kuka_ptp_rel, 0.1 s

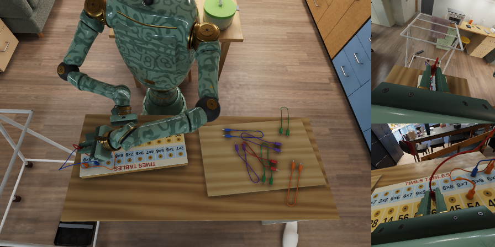R joints 59 22 -86 113 20 -78 -86, 494 45 959, 78 42 -47, 47 -88 0, 13. L joints 87 24 -76 76 -88 49 -44, 621 -27 1124, 30 -81 -50, -94 -34 -1, 12. Torso joints 354. Base. Camera 763 375 1849, -45 -12 -89, -33 94 4

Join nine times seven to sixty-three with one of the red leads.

R: GRIP(0.3)
L: PTP_REL {A1 -1.19, A2 -1.74, A3 -0.17, A4 -2.04, A5 0.03, A6 -0.98, A7 -1.01}
L: GRIP(0.0)
